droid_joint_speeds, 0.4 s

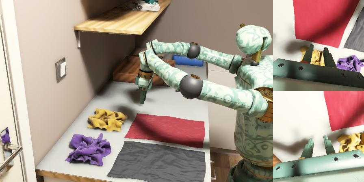R joints 117 15 -87 67 136 -120 95, 628 -90 146, 7 -1 -100, 4 100 0, 31. L joints 120 15 -93 66 137 -115 87, 633 94 144, 8 1 -100, 3 100 1, 31. Torso joints 193. Base. Camera 441 1371 740, 16 -91 -39, -98 -19 3

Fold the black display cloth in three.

[0.00, 0.01, 0.00, 0.01, 0.00, 0.00, 0.00, 0.72, 0.00, -0.01, 0.00, -0.01, 0.00, 0.00, 0.00, 0.72, 0.000, 0.013, 0.305, 0.000]
